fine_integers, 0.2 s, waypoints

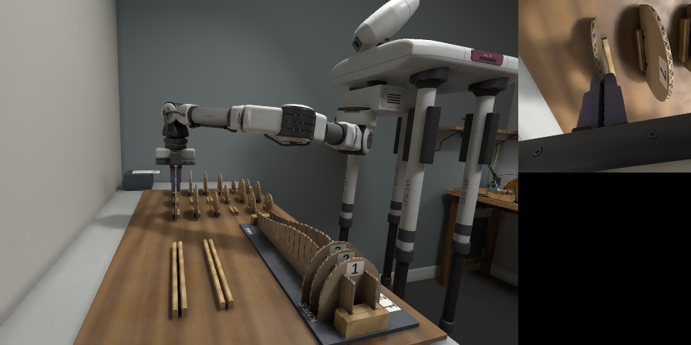R 840 -46 102, 0 0 -100, -100 0 0, 3. Base. Camera 842 786 286, -31 -94 -16, -95 30 5
84036,-4575,10162,22258,-22164,-26,273,0,0,0

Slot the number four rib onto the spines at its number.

84036,-4575,10862,22259,-22178,-8,0,4,-13,-6
